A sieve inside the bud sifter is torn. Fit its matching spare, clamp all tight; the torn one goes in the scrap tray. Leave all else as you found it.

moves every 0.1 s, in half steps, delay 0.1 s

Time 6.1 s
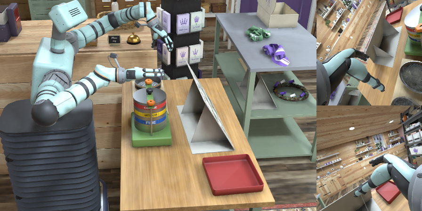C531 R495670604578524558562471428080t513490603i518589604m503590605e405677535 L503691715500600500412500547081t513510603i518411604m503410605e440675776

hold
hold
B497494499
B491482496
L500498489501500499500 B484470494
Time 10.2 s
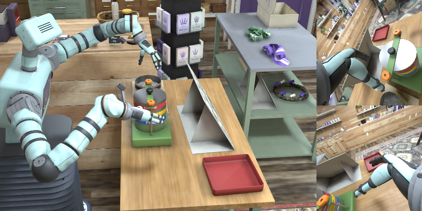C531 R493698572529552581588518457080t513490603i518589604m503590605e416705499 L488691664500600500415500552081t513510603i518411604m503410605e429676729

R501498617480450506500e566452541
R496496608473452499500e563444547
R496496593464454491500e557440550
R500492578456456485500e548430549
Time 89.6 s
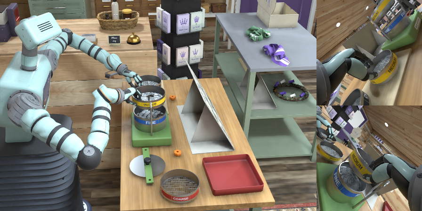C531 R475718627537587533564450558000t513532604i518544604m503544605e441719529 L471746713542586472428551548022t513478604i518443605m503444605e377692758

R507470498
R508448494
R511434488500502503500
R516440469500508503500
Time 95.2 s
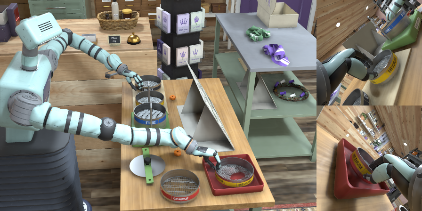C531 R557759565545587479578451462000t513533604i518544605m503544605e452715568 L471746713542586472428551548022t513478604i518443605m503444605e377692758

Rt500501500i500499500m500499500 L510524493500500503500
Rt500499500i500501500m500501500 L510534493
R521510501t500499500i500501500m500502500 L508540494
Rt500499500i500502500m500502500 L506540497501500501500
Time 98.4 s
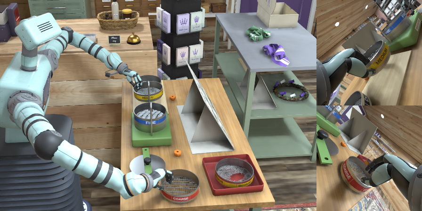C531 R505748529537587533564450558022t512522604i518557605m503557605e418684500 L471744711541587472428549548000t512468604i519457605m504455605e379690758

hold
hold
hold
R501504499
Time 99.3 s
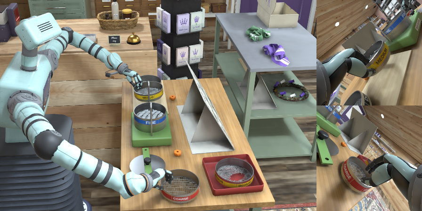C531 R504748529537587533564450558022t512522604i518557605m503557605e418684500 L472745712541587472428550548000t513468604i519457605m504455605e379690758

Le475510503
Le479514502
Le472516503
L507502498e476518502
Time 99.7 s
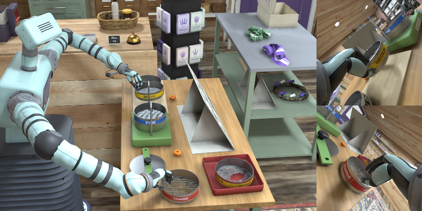C531 R504748529537587533564450558022t512522604i518557605m503557605e418684500 L472744712541587472428549548000t514468604i517456605m504455605e378693758

Le473520502
L507494496
L508478494
L508452489499500501500
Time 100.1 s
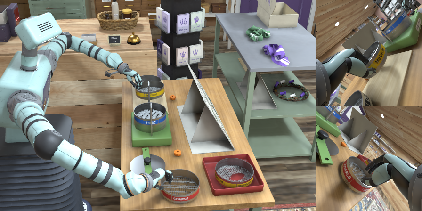C531 R504748529537587533564450558022t512522604i518557605m503557605e418684500 L472743712541587472428549548000t514467604i517456605m504456604e376697759

L511426483500500503500e489424497
L514410480500500503500t501485494m500504498
L515402479
L518398476499502501500
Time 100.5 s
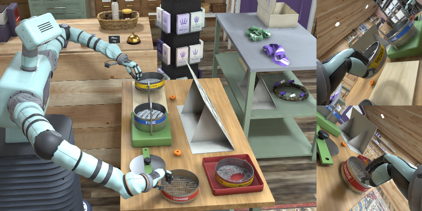C531 R504748529537587533565451558022t512522604i518557605m503557605e418684500 L472728710539588472427548548000t514467604i517456605m504456604e376683758

L519402474499502504500
L540372496518492484500e485388461
L533394451521502484500e499364441
L514496394490504519500e533402443
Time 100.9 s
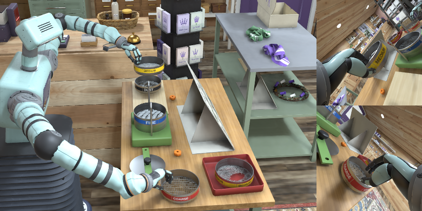C531 R505748529537587533564451558022t512522604i518557605m503557605e418684500 L473702709543588479427548549000t513467604i517456605m504455605e373665753

L514532391482498522500
L519510399493500504500
L514498399
L507498398
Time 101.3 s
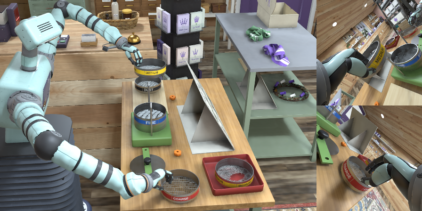C531 R505748528537587533565451558022t512522604i518557605m503557605e418684500 L474701685534590474424543549000t514467604i517456605m504455605e385648740

L507498398t500486494
L508504411e522462443
L510510429499500499500e521492476
L510520443500500500500e524516501
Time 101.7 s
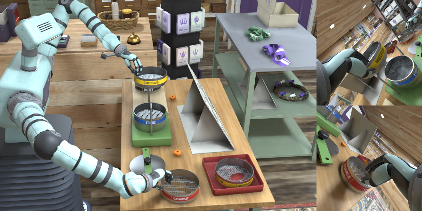C531 R504748528537587533564450558022t512522604i518557605m503557605e418684500 L474701662534590474424543549000t514467604i517456605m504456605e395638725

L508544463503500503500e530534515
L507566481504500507500e534550525
L507572493504500507500e532556528
L506568500506500506500e523556531
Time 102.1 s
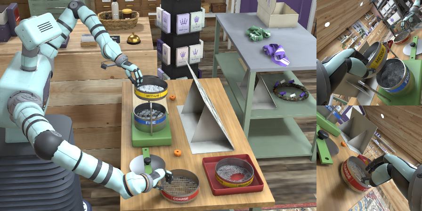C531 R504748528537587533565451558022t512522604i518557605m503557605e418684500 L475711652530592476422538550000t514467604i517456605m504456605e406646724

L504550504503500503500e510544527
L504530507e499530524
L503514506e492512517
L504504504e489500512
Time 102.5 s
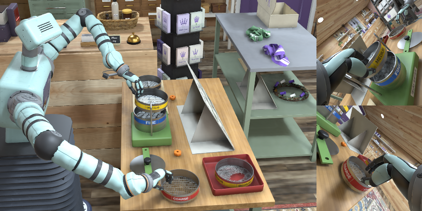C531 R504748528537587533565451558022t512522604i518557605m503557605e418684500 L475722651527594479421534551000t514467604i517456605m504456605e412656727

Le487496510
hold
hold
L503502503t499486494
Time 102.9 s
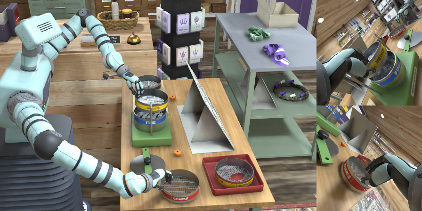C531 R504748528537587533564450558022t512522604i518557605m503557605e418684500 L475722651527594478421535551000t514467604i517456605m504456605e413657728

hold
L503502503500502500500
L504502504501506501500
L506502506503510500500
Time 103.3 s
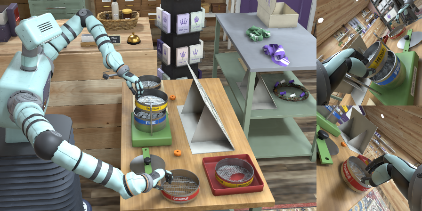C531 R504748528537587533564450558022t512522604i518557605m503557605e418684500 L475723652527594478422534552000t513467604i517456605m504455605e412657728

L507504507503518497500e485496513
L507506507504522499500e486500514
L509506508506522500500e486498514
L507504507503520500500e487500513
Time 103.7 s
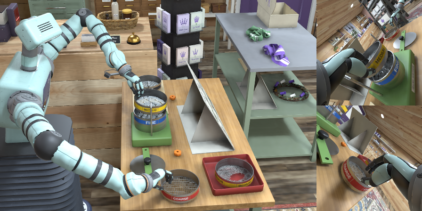C531 R504748528537587533564450558022t512522604i518557605m503557605e418684500 L476723652525594478429533562000t513467604i517456605m504455605e412656727

L507502507501514499500e486502517
L507500507500508497500e486508520
Le485508521
Le485504519
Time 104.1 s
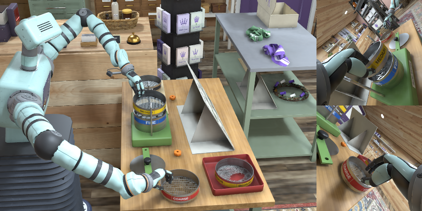C531 R504748528537587533564450558022t512522604i518557605m503557605e418683500 L476723653523595477436532570000t513467604i517456605m504455605e412656727

Le485500516
Le486504517
Le485504519
Le485504519
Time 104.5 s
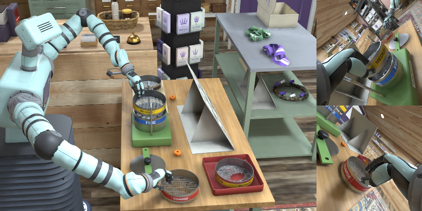C531 R504748528537587533564450558022t512522604i518557605m503557605e418684500 L476723653523595477437532570000t513467604i517456605m504455605e412656727

Le485504519
L504502504
L507508507496500501500
L507514510494500503500
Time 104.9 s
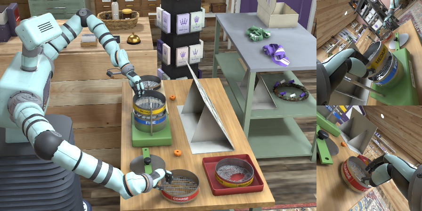C531 R504748528537587533564450558022t512522604i518557605m503557605e418684500 L476724653523595477437532570000t513467604i517456605m504455605e412656727

L506518508494500503500
L507518504
L510512501
L510506498
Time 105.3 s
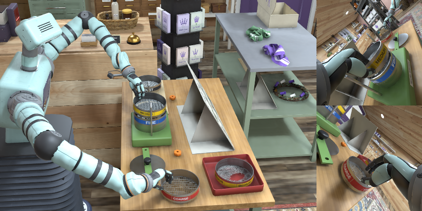C531 R504748528537587533564450558022t512522604i518557605m503557605e418684500 L477727654522594474436533569000t513467604i517456605m504455605e413660729

L507506498497502497500
L504508501494502497500
L503510506493500496500e484532534
L503512506493500493500e482528533
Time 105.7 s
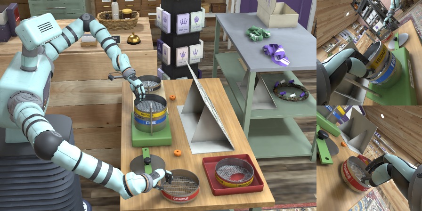C531 R504748528537587533564450558022t512522604i518557605m503557605e418684500 L477729653523594473437535569000t512467604i517456605m504455605e414664730

L502512507493500493500e479516524
L500512506493500496500t501486494m500506497e481506520
L500512506493500496500e486502517
L500510506e487498513
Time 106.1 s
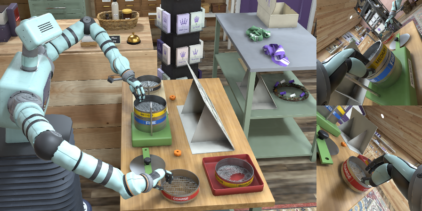C531 R504748529537587533564450558022t512522604i518557605m503557605e418684500 L477731654526591469438541567000t512467603i517456605m504455605e413669733

Le487492510
L503504503499500499500
hold
hold
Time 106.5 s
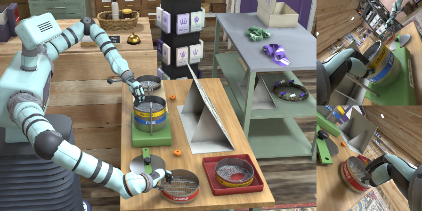C531 R504748528537587533564450558022t512522604i518557605m503557605e418684500 L477731654528590467439543566000t512467603i517456605m504455605e413669734

hold
hold
R504514499 Lt500493498i500504499m500503499
R504524496 Lt500501500i500501500m500501500
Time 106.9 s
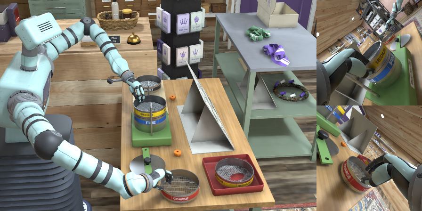C531 R504748528537587533564450558022t512522604i518557605m503557605e418684500 L477731654528590467439543566000t512467603i517456605m504455605e413669734

R503534494501500499500 Li500499500m500499500
R503542494 Lt500501500i500499500m500498500
R503542497 Lt500501500i500498500m500497500
R504536499 L501508504t500502500i500497500m500497500
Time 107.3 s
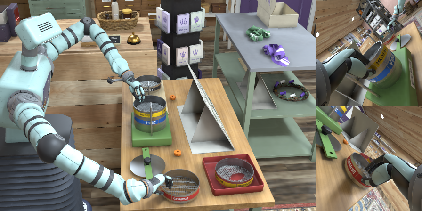C531 R504755528537586534564450558022t512522604i518557605m503557605e420688501 L477731654529590467439544566003t512470604i517455605m504454605e413669734

R504528499 L501500504t500508500i500491500m500492500
R504518499t500503500i500498500m500497500 L503490503
R503510500t500505500i500496500m500495500 L506466500t500504500i501493500
Ri500496500m500495500 L503456503i501497500
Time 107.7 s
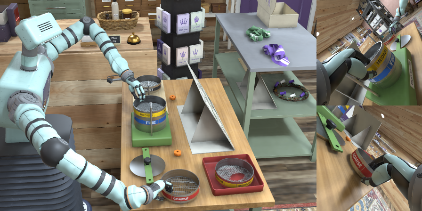C531 R505760527538586534564450558021t512523604i518556605m503556605e421692502 L476730654528590467439543566016t512476604i517447605m504447605e413668734

Rt500504500i500495500m500495500 L496454513m500499500
Rt500504500i500495500m500495500 L488460527
Ri500495500m500495500 L478472543
Rt500504500i500501500m500494500 L471482553
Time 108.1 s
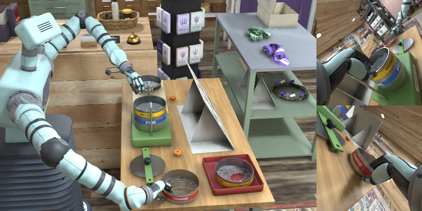C531 R504761527538586534564449558010t513528604i518551605m503550606e421692502 L475720657528590467439544566019t512477604i518445605m504445605e407660735

Rt500504500i500501500m500494500 L475492546
Rt500504500m500499499 L486498531
Rt500504500 L496504516
Rt501504498i500496499m500496498
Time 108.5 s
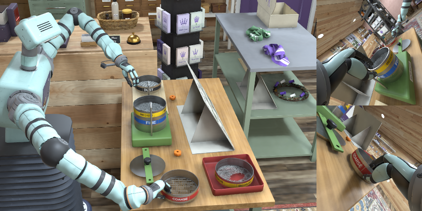C531 R504761527538586534564450558004t513532605i518550605m503546606e421692502 L468716666528590467439544566020t512477604i518445605m504445605e397659741

Rt501509496i499492497m501493497 L507506501501500501500
Rt501514494i499490496m501491497
hold
Ri500495498
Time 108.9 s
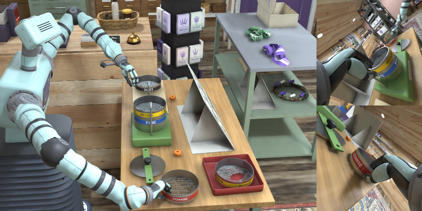C531 R504761527538586534564450558000t513534604i517546604m504545606e422692502 L468716667528590467439543566020t512477604i518445605m504445605e397658741

R504498499m500492496
R504494499
R503482500
R503470500
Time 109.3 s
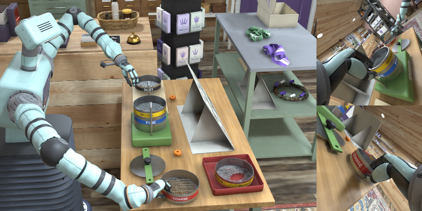C531 R505759527537587533564450558000t513534604i517546604m503545606e421691502 L468716667528590467439543566020t512477604i518445605m504445605e397658741

R503460500
R503452500
R503458500
R503474500
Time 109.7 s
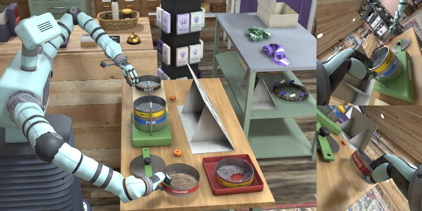C531 R504750527537587533564450558000t513534604i517546604m503544606e419686500 L468716667528590467439543566020t512476604i518445605m504445605e397658741

R504488499
hold
hold
hold
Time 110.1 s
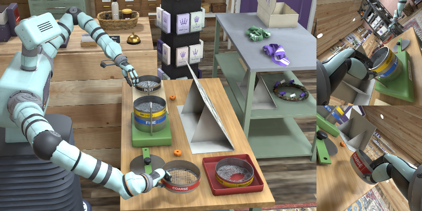C531 R504747527537587533564450558000t513534604i517546604m503544606e418683500 L468716667528590467439543566020t512477604i518445605m504445605e397658741

hold
hold
R503502503 L503506506
hold
hold
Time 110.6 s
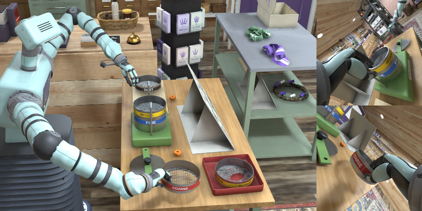C531 R504747527537587533564450558000t513534604i517546604m503544606e418684500 L468716667528590467439543566020t512477604i518445605m504445605e397658741

R503500500
hold
L506506503
L507504513501498499500
L513496541503494494500
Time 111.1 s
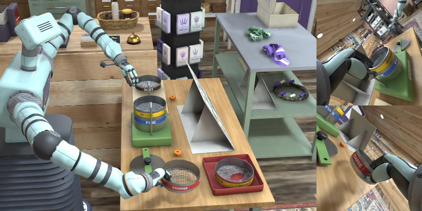C531 R504747527537587533564450558000t513534604i517546604m503544606e417683500 L468716667528590467439543566020t512477604i518445605m504445605e397658742

L518488576503488489500
L519486604501484482500
L516492619500482480500
L511502616495482482500
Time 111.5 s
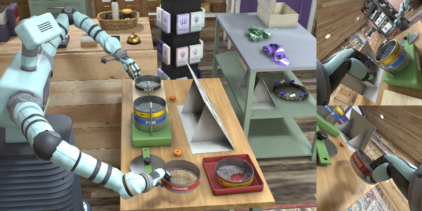C531 R504747527537587534564450558000t513534604i517546604m503544606e417683500 L471712682539588471438548562020t512476604i518445605m504445605e387660747

L495522601484484479500e401594554
L501546571476492479500e422634549
L519544512468504475500e465664536
L525540468471512478500e490644513
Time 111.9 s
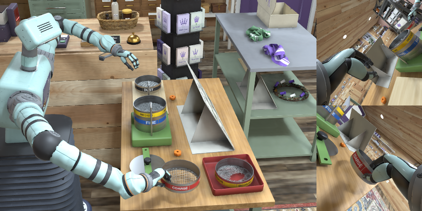C531 R504747528537587533564450558000t513534604i517546604m503544606e418684500 L468713704554578468440563549020t512476604i518445605m504445605e370679757

L518538450477514483500e499616499
L512530439480516486500e507592490
L507520443484514490500e504564490
L505512463491510494500e498534493
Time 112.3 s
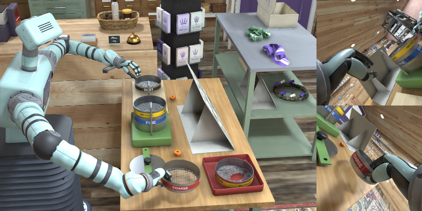C531 R504747528537587533564450558000t513534604i517546604m503544606e417684500 L471720693560561448455579541020t512476604i518445605m504445605e374706758

L504506484e490512499
L504504499497500500500e482500502
hold
L504504501500500500500
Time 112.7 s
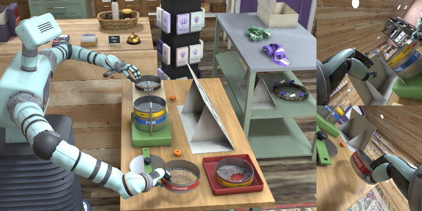C531 R504747528537587533564450558000t513534604i517546604m503544606e417684500 L471721688559557443458582540020t512476604i518445605m504445605e376712757

R503502500 L506504500
R503490506
R502474516501500499500
R502450530
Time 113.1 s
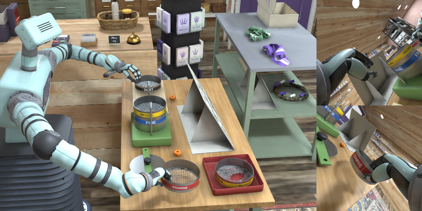C531 R504746528537587533564450558000t513534604i517546604m503544606e417683500 L472721688559557443459582540020t512476604i518445605m504445605e376711756

R501430542503498497500
R499418550
R499412552503500497500
R500410555
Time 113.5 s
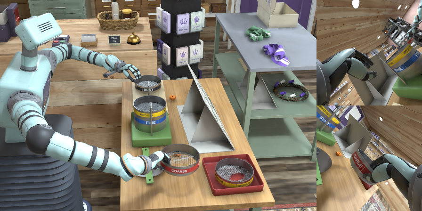C531 R504731537538586534563449558000t513534604i517546604m503544606e413676499 L471721688559557443459582540020t512476604i518445605m504445605e376711756

R501412554504500499500
R500416555
R497422558
R493440565503498497500
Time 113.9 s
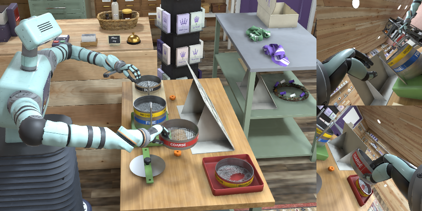C531 R503711549539585535563447557000t513534604i517546604m503544606e410668499 L471721688559557443459582540020t512476604i518445605m504445605e376711756

R486462575e479464505
R477482587501500499500t500513495i500495499m501492496e485458510
R471496597e490454516
R468502600e498448526
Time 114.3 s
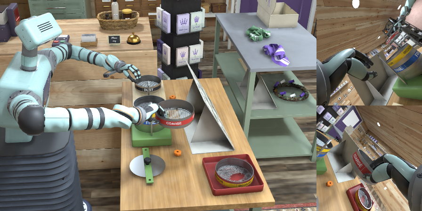C531 R499701566540584536562446556000t513534604i517546604m503544606e410660502 L471721688559557443459582540020t512476604i518445605m504445605e376711756

R466502598
R465502597
R465502594
R465502597e516458544
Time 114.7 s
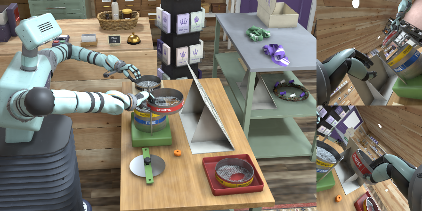C531 R490700589540584536562446556000t513534604i518546605m503544606e415649512 L471721688559557443459582540020t512476604i518445605m504445605e376711757

R466502598e525474541
R466502598e530482543
R466502595e531482552
R470514585500498503500
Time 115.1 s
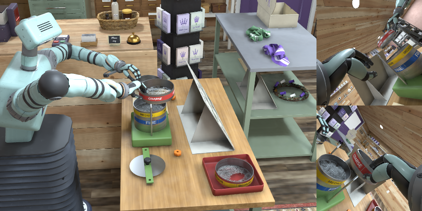C531 R481700611540584536563446556000t513534604i518546605m503544606e424643524 L471721688559557443459582540020t512476604i518445605m504445605e376711756

R474526573497498506500
R485542550493498507500
R495554526492500509500
R499546510496500507500
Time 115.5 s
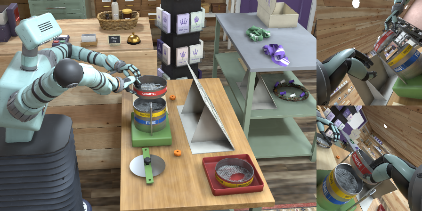C531 R475706627537587533564451559000t512534604i518546605m503544606e433641539 L471721689559557443459582540020t512476604i518445605m504445605e376711757

R501530501e502496510
R504516499e494490506
R503506500500500500500e491490497
Re490490496
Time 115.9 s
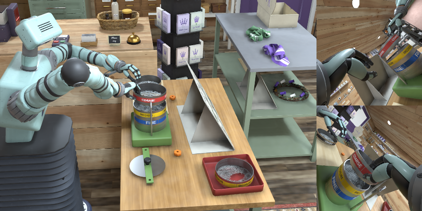C531 R474713628534589531566454560000t512534604i518546605m503544606e436642543 L472721688559557443459582540020t512476604i518445605m504445605e376711757

hold
hold
hold
R504500496
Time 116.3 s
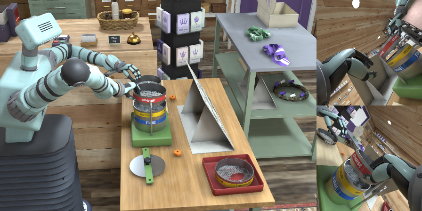C531 R474713629534589530566455560000t512534604i518546605m503544606e436642543 L471721689559557443459582540020t512476604i518445605m504445605e376711757

hold
R504502496
hold
R504502499
